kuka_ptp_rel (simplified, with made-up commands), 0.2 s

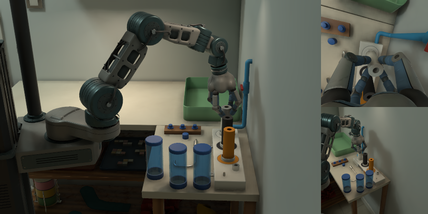R joints 41 -59 32 85 6 53 63, 656 27 135, 19 0 -98, 64 -76 12, 32, tips 0 -25 156, 26 0 156, 0 26 156, -25 0 157. Torso joints 578. Base. Camera 150 -1413 812, 16 90 -40, 98 -18 -3

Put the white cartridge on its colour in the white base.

PTP_REL {A1 -0.06, A2 0.10, A3 0.21, A4 -0.07, A5 -0.03, A6 -0.10, A7 0.00}
GRIP(19.3)
SET_thumb({thumb_x 0.0, thumb_y -11.1, thumb_z 4.3})
SET_index({index_x 17.3, index_y 0.0, index_z 7.5})
SET_middle({middle_x 0.0, middle_y 17.3, middle_z 7.4})
SET_ring({ring_x -18.5, ring_y 0.0, ring_z 8.3})
